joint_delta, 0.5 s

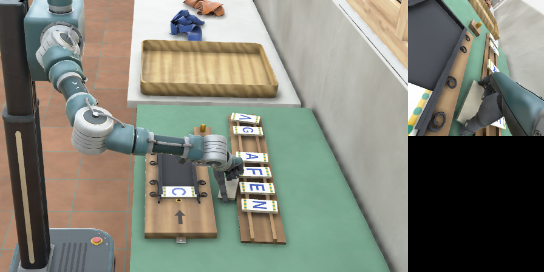R joints 54 68 -64 75 118 -58 -90, 562 -373 14, 27 -3 -96, 25 97 4, 68, tips 15 -10 124, 15 103 125, 6 43 74, -10 41 66, -21 39 59. Torso joints 690. Base. Camera 312 -1788 1029, 10 86 -51, 99 -8 6

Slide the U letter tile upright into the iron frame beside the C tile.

R498500500499502500498485t501516503i500485503m500500493r500500493l501501494 B500500500
